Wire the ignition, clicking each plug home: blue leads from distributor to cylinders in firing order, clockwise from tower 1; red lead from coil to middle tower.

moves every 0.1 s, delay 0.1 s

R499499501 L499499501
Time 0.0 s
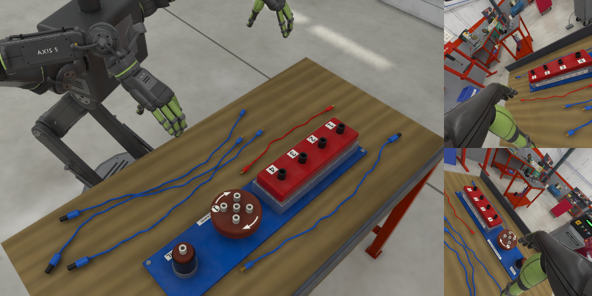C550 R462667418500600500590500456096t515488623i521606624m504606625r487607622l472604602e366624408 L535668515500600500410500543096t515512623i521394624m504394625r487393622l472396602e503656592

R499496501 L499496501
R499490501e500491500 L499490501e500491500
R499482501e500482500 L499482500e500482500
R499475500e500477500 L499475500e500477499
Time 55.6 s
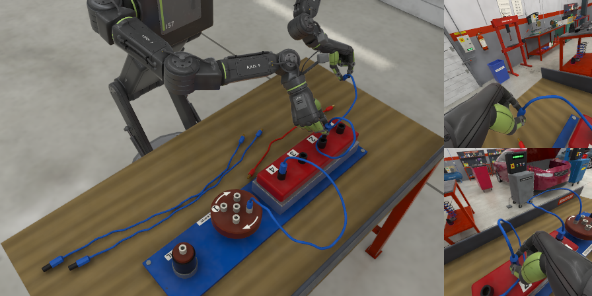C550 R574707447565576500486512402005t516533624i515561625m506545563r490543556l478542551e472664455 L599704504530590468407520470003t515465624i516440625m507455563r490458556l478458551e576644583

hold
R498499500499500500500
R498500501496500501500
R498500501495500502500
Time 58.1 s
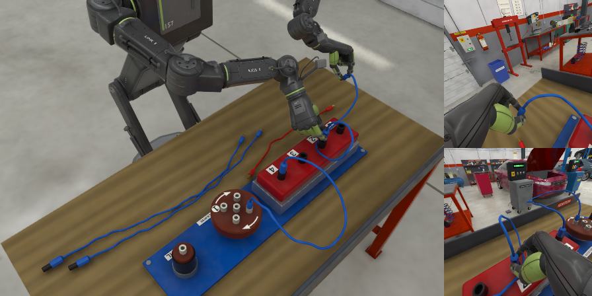C550 R574713447563577492486502401003t517536623i516563625m506545563r490543556l478542551e474669458 L599704504530590468407520470002t516464624i515439626m507455562r490457556l478458551e576644583

R498515502t505540477i509457474e501513505
Re501510504
hold
R499509501
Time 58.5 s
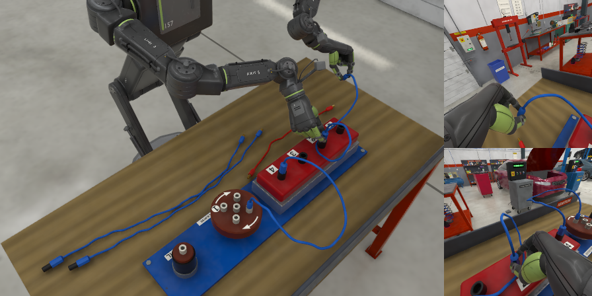C550 R573715447563578492485502401003t517536623i516563625m506545563r490543556l478542551e473671459 L599704504530590468407520470002t516464624i515439626m507455562r490457556l478458551e576644583

hold
hold
R499503500
R499497500
R499496500501500501500
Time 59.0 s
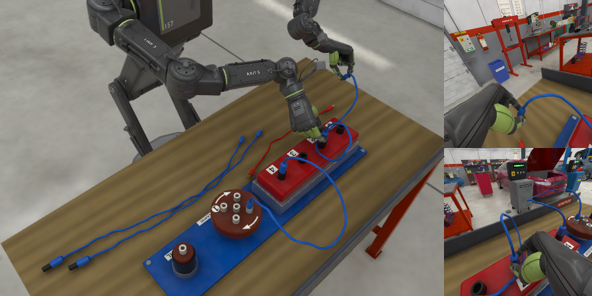C550 R573715447562578493486502401003t517536623i515563625m506545563r490543556l478542551e473671458 L600704504530590468407520470002t516464624i515439626m507455562r490457556l478458551e576644583

hold
hold
R499498500t504533484i507463482
Rt501514495i502485495
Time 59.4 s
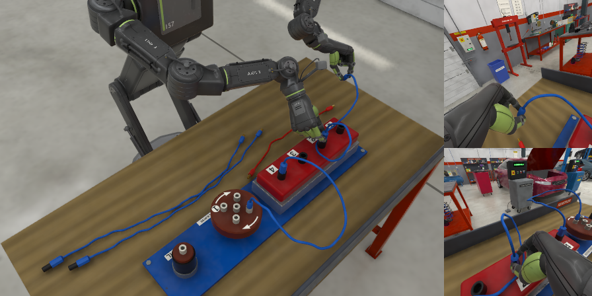C550 R574715447562578493486502401004t516536623i515563625m506545563r490543556l478542551e473671458 L600704504530590468407520470002t516464624i515439626m507455562r490457556l478458551e576644583

R499494500t500499500i500501500 L498498500500499500500
R498487500500499501500t500497500i500503500 L499497500
R496475499499498502500t501496500i500505500 L498495499
R491467498499497503500t501490500i500508500m500500502r500499502l500499501 L497493498499500500500
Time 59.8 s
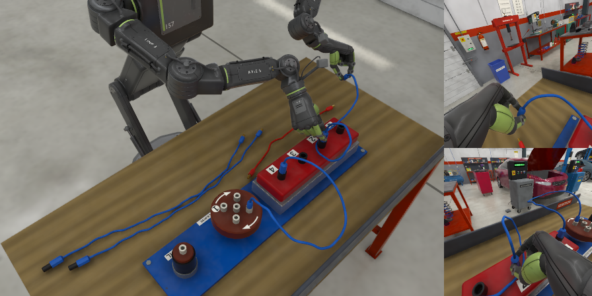C550 R573710447560579493487502401009t516532623i515566625m506545563r490543556l478542551e473668457 L600703504530590468407520469002t516464624i515439626m507455562r490457556l478458551e576644583

R479464495499496505500t500490501i500505500m500498507r500498506l501498505e487478482 L495493495498500500500
R468465491498495507500t499493501i500502500m500499508r500499505l500499504e479477476 L495493492
R458472487497493509500i500499500m500499508r500499503l500499503e471479472 L494493490498499500500
R451481486497491511500m500500505r500498503l500500502 L494493488498498500500
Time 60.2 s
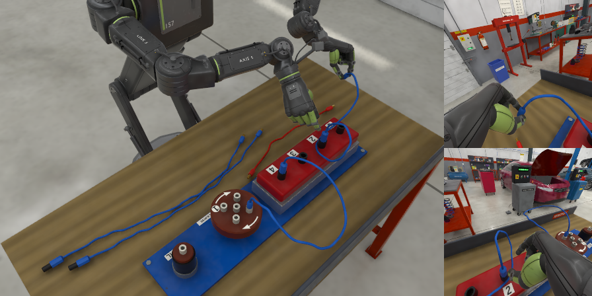C550 R561696444553585495495497400020t515523624i515571625m506543571r490541561l478540555e464659447 L598701500530589466407519468002t516464624i515439626m507455562r490457556l478458551e576643580

R447487485496489514500m500500502r500498504 L493492487497498499500
R446490486496488515500m500500502r500499503 L493492486497499499500
R446493486496488515500r500500502l500500502e459486479 L493493486497499500500e498496485
R447495486495488515500e459486483 L493493486496498500500
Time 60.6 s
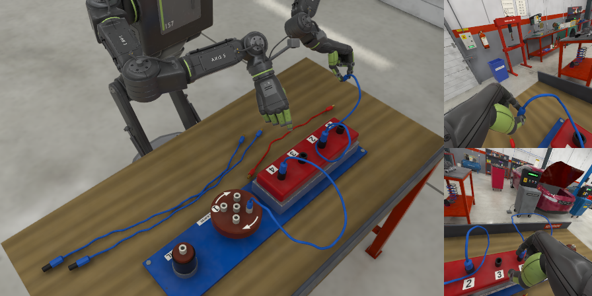C550 R538691438536593497513492401020t515523624i515571625m507543574r490539564l478540557e446653436 L596698494531588463408518466002t516464624i515439626m507455562r490457556l478458551e575642574

R446498485495488516500r500501501e458487486 L493493486496498499500
R446499485496488516500r500501501l501500501 L492494485497498499500
R446500486496488515500 L492494485497498500500
R447500486495488515500 L493494486496498500500t501487495i503516494
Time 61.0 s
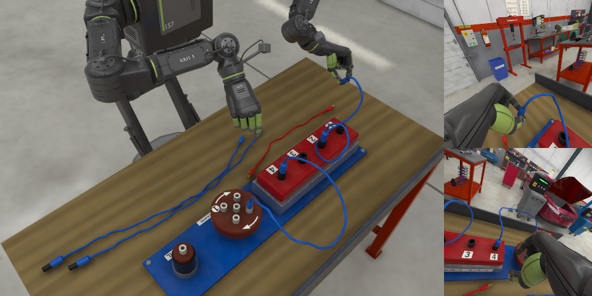C550 R514691431514599494533490406019t515523624i515571625m507543574r490540566l479540559e427649431 L593695487533585460409517462002t516464624i515439626m507455562r490457556l478458551e574641568

R447501487495488515500l500499501 L493495487496498499500
R448501487495488515500e457492500 L494494487496499499500
R448503487496488515500 L494495488497499500500
R448503487496489514500 L494496489497498500500
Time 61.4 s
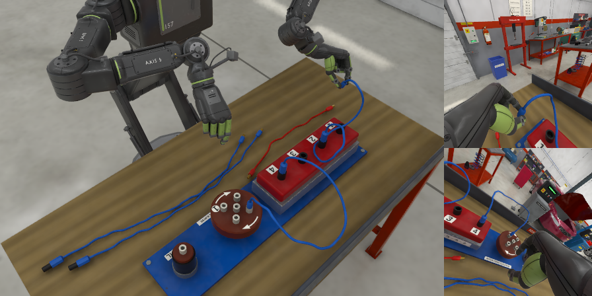C550 R491692425494599487551492414019t515523624i515571625m507543574r490540566l479539559e407646431 L590694481534583456410515459003t516465624i516440625m507455562r490457556l478458551e573641563

R450504487496490513500 L495497491497498499500
R452504488496491511500 L496496492497499499500
R458504490497493509500 L497496493
R464503492498494507500 L497497495499499500500
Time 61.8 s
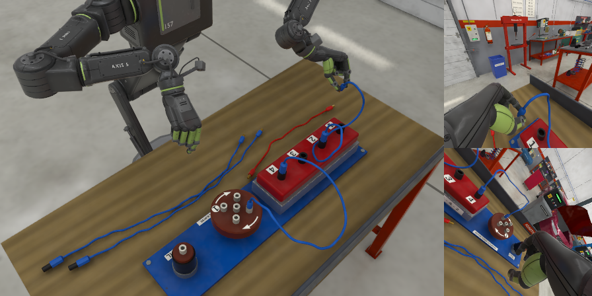C550 R469694419480596480563497422019t515523624i515571625m507543574r490540566l479539559e388648435 L589692477536581454411514457003t516465624i516440625m507455562r490457556l478458551e572642559

R472502494498496506500 L497498496
R478502495499498504500 L499498497499500500500
R485501497499499502500 L500498499
R491500499 L500498500499500500500
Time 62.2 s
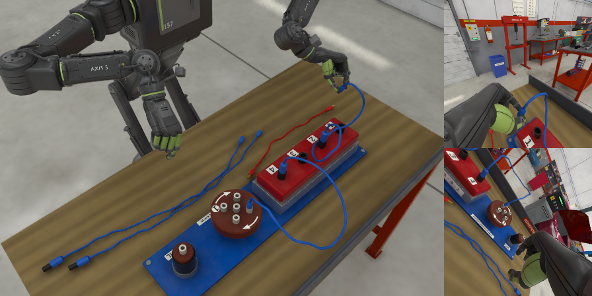C550 R459696416475594478566500425019t515523624i515571625m507543574r490540566l479539559e378650439 L588692475536581453411514456003t516465624i516440625m507455562r490457556l478458551e572642557

hold
R499499501
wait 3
R500499502
R501499503 L501499503
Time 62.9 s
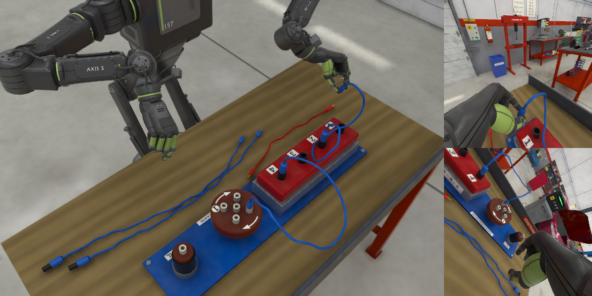C550 R458696416475594477566500425019t515523624i515571625m507543574r490540566l479539559e377650440 L588692475536581453411513456003t516465624i516440625m507455562r490457556l478458551e572642557

R502499503 Le500497501
hold
hold
hold
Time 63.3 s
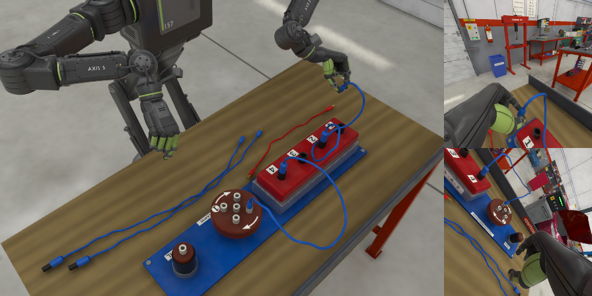C550 R459696416475594477566500425019t515523624i515571625m507543574r490540566l479539559e378650439 L588692475536581453411513456003t516465624i516440625m507455562r490457556l478458551e572641557

B500499500
B500493500
B500485500
B500476500
B499467500
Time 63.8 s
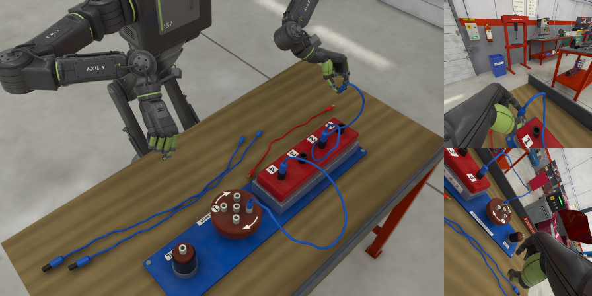C550 R456696414474594477566500425019t515523624i515571625m507543574r490540566l479539559e374650436 L586692473535581453411513456003t516465624i516440625m507455562r490457556l478458551e567641553

B499459500
B499453500
B500448500
B500444500
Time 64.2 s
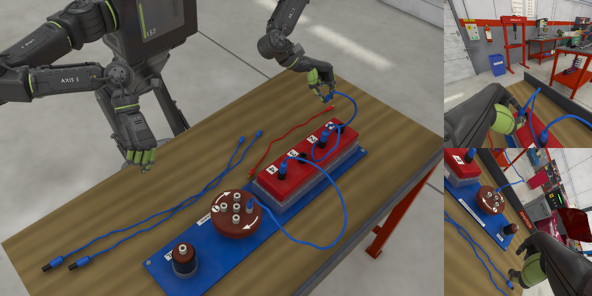C550 R441696402474594477566500425019t515523624i515571625m507543574r490540566l479539559e358650423 L571692461536581453411513456003t516465624i516440625m507455562r490457556l478458551e552641540

B499441500
B499440500
B499439500
B499441500
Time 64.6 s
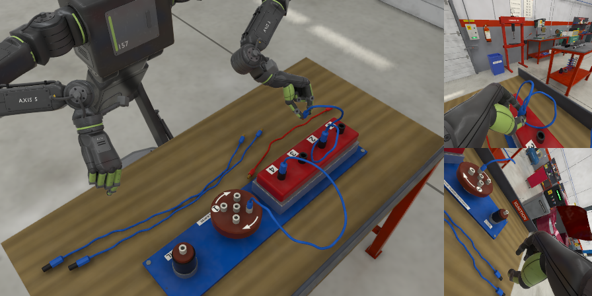C550 R422696385475594477566500425019t515523624i515571625m507543574r490540566l479539559e339650406 L552692444536581453411513456003t516465624i516440625m507455562r490457556l478458551e533641523

B499443500
B500447500
B500452500
B500459500
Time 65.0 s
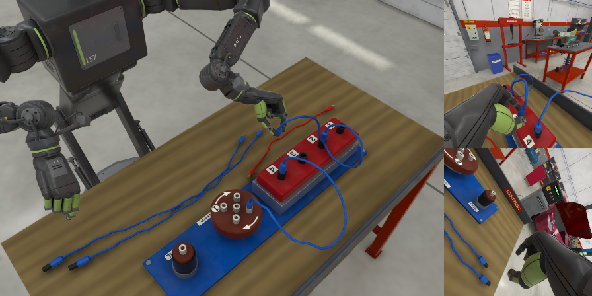C550 R403696369475594477566500425019t515523624i515571625m507543574r490540566l479539559e321650390 L533692428536581453411514456003t516465624i516440625m507455562r490457556l478458551e515641508

B499466500
B499475500
B500483500
R501498503 B500492500
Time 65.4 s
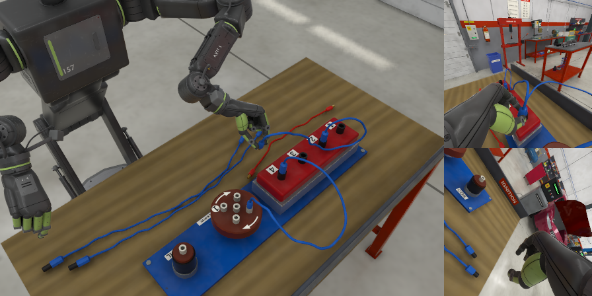C550 R393696360475594477566500425019t515523624i515571625m507543574r490540566l479539559e312650382 L522692419536581453411514456003t516465624i516440625m507455562r490457556l478458551e506641501

hold
hold
hold
hold
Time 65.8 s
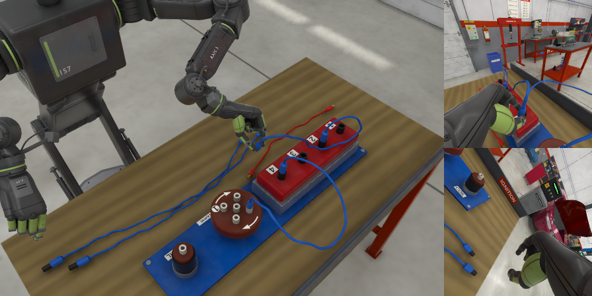C550 R393696360474594477566500425019t515523624i515571625m507543574r490540566l479539559e312650382 L523692419536581453411513456003t516465624i516440625m507455562r490457556l478458551e506641500

hold
hold
hold
hold
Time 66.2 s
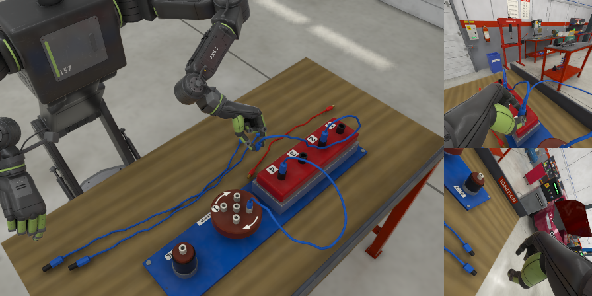C550 R392696359475594477566500425019t515523624i515571625m507543574r490540566l479539559e312650382 L522692418536581453411513456003t516465624i516440625m507455562r490457556l478458551e505641500

L499496499
L497493494499500500500
L493496484497499500500
L489502474496498499500
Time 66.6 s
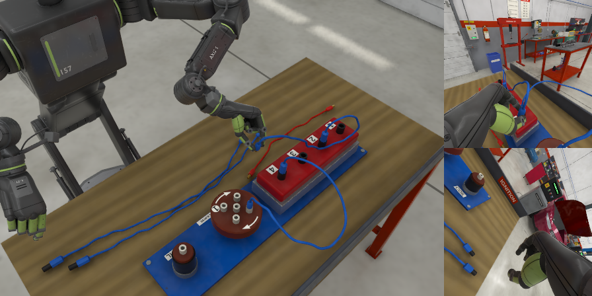C550 R392696359475594477566500425019t515523624i515571625m507543574r490540566l479539559e312650382 L521690416536580452411513455003t516465624i516440625m507455562r490457556l478458551e504641497

L485510464494497499500t500484495i502516495e484511462
L482515457492496499500t500481493i503519493e479516457
L481520456491495499500t501478491i504522491e475520457
L482522459490495499500t501476490i505526489e474527461
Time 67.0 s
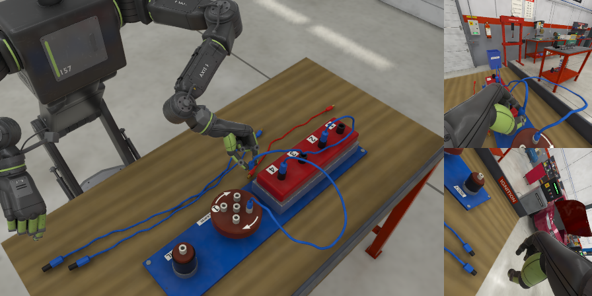C550 R392696359475594477566500425019t515523624i515571625m507543574r490540566l479539559e312650382 L515695399539575447414509450002t516465624i516440626m507455562r490457556l478458551e496648479

L485525467490496499500t502473489i505528487e476537469
L489525476491497499500t502471487i504531484e480540479
L493524486494497499500i506531485e484536488
L496521493495498499500e488529493
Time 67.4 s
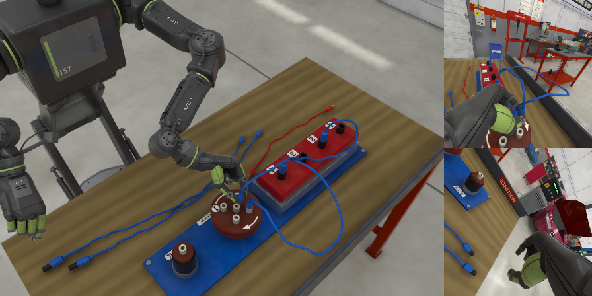C550 R392696359475594477566500425019t515523624i515571625m507543574r490540566l479539559e312650382 L509705386543568441417504444002t516464624i515440626m507455562r490457556l478458551e488660471

L498515497e493520499
L500508500499500500500e496513500
L500503501t501474489i505528487
Lt501477491i505525489r500499499
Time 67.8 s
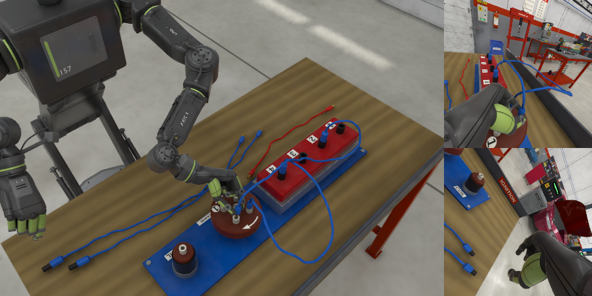C550 R392696359475594477566500425019t515523624i515571625m507543574r490540566l479539559e312650382 L508713383545565439418502442001t516464624i516440626m507455562r490457556l478458551e485669469

Lt500485495i503517494
L500499502t500487496i503515495
Lt499487496
hold
